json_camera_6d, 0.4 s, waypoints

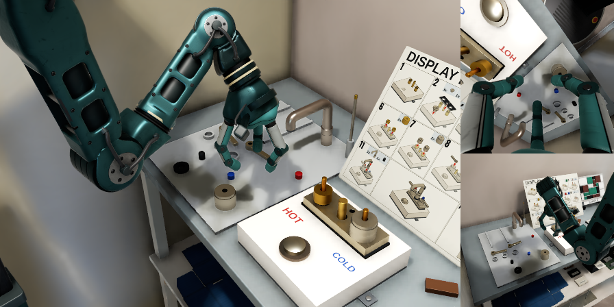R 44 7 930, 8 79 61, -75 -35 55, 55, tips 0 -35 152, 31 18 152, -31 18 152. Base. Camera 693, -4 -80 -59
{"arm": {"position": [0.044, 0.007, 0.930], "rotation": [-0.652, 0.505, -0.566, -0.754, -0.353, 0.554], "gripper": 0.055, "thumb": [0.000, -0.035, 0.152], "index": [0.031, 0.018, 0.152], "middle": [-0.031, 0.018, 0.152]}, "base": [0.000, 0.000, 0.000]}

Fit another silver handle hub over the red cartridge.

{"arm": {"position": [-0.009, 0.041, 0.985], "rotation": [-0.637, 0.497, -0.589, -0.769, -0.354, 0.532], "gripper": 0.055, "thumb": [0.000, -0.035, 0.152], "index": [0.031, 0.018, 0.152], "middle": [-0.031, 0.018, 0.152]}, "base": [0.000, 0.000, 0.000]}
